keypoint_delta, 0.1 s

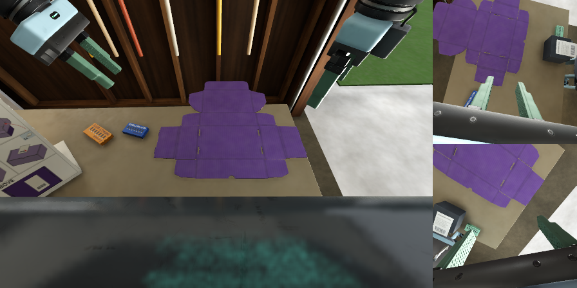R 223 211 281, -2 100 0, 70 1 71, 110. L -225 211 320, 49 87 1, 1 1 -100, 40. Base. Head 0 56. Camera 1399, 0 83 56, 100 0 0

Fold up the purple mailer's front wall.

R500500500 L500500500 B500492500 E500500
